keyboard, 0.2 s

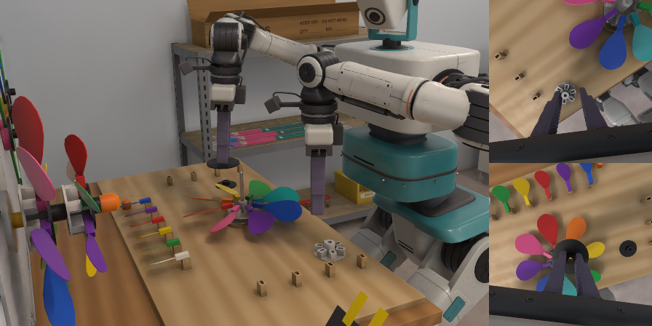R -64 376 1147, -8 100 0, 6 0 100, 18. L 123 421 965, -1 100 1, 9 0 100, 36. Base. Camera 533, -1 33 95, 100 4 0

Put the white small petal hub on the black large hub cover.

R> d28 s19 x6 L> d16 f32 s15 q2
